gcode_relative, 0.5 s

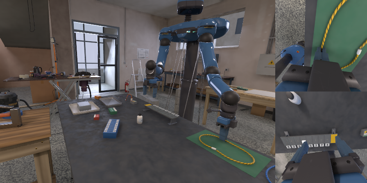R 566 71 157, 0 0 -100, 0 -100 0, 94. L 506 585 16, 0 0 -100, 99 -12 0, 5. Base. Camera 1300 801 411, -63 -75 -22, -77 64 3

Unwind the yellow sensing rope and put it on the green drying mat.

T2 G91 G1 X0.0 Y0.2 Z-0.3 A0.0 B0.0 C0.0 S49.7
